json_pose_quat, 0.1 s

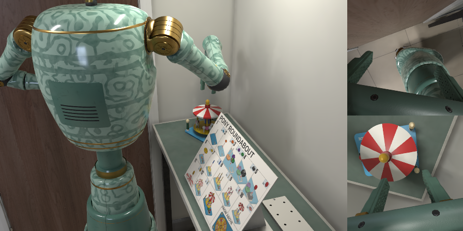R 460 -334 206, -10 7 -99, 58 82 0, 60. L 236 199 112, 21 -3 -98, -12 -99 0, 110. Base. Camera -1082 -504 866, 87 19 -46, 20 -98 -4
{"right": {"position": [0.460, -0.334, 0.206], "rotation": [0.061, -0.303, -0.951, -0.019], "gripper": 0.060}, "left": {"position": [0.236, 0.199, 0.112], "rotation": [0.007, 0.993, -0.057, 0.106], "gripper": 0.110}, "base": [0.000, 0.000, 0.000]}

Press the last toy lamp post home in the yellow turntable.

{"right": {"position": [0.442, -0.323, 0.243], "rotation": [0.075, -0.294, -0.953, -0.022], "gripper": 0.065}}
